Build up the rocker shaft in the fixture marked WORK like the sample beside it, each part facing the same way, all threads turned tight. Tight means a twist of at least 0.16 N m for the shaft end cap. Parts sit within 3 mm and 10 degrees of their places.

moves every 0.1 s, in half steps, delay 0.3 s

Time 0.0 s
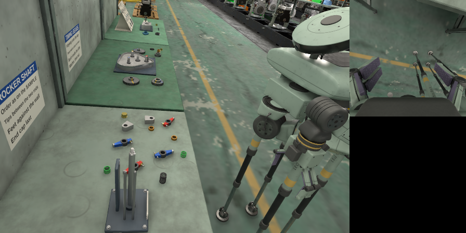C533 R604624369500600500468500595120e681605389

hold
R500494500
R500480500e500480500
R500464500e500464500
R500454500e500456500
R500456500e498458500
R500462500e500462500
R500474500e502470500
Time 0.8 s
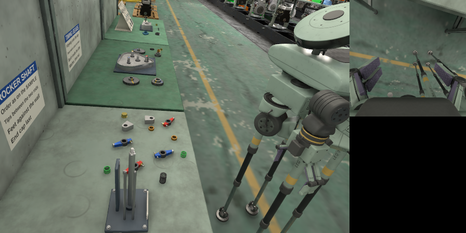C533 R604617369500600500468500595120e681599389

hold
hold
hold
hold
hold
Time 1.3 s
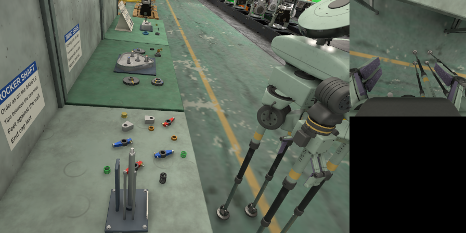C533 R604612369500600500468500595120e681593389

B502502500
B510508500
B521516500
B532525500
B539531501
B543533501
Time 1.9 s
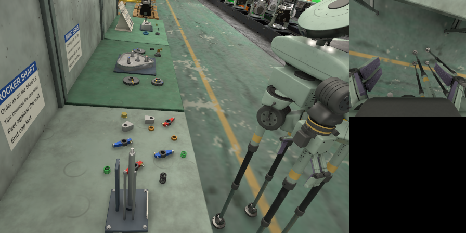C533 R602611367500600500468500595120e678593384

B539530500
B533525500
B522517500
B509508500
hold
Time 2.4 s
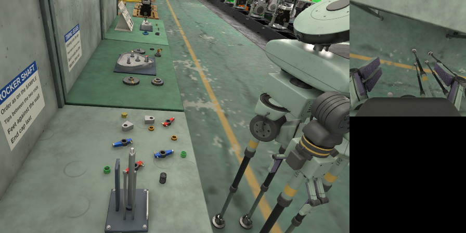C533 R587612344500600500468500595120e664593362

hold
hold
hold
hold
hold
